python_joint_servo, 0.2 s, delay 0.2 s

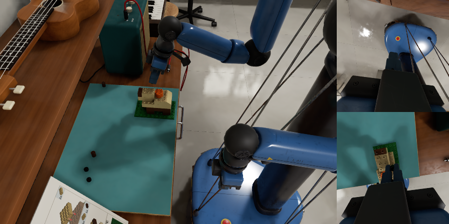R joints -9 -6 122 -3 -101 9, 436 -171 850, 26 -1 -96, -1 -100 0, 8. L joints -1 -41 138 0 -97 1, 190 214 807, 0 0 -100, 1 -100 0, 0. Torso joints 662. Base. Camera 331 558 1510, 4 -65 -76, -100 -8 1
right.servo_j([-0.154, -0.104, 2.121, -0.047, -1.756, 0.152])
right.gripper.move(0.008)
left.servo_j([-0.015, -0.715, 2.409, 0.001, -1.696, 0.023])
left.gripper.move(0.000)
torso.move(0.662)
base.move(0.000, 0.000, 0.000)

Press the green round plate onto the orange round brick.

right.servo_j([-0.240, -0.196, 2.173, -0.059, -1.722, 0.228])
right.gripper.move(0.000)
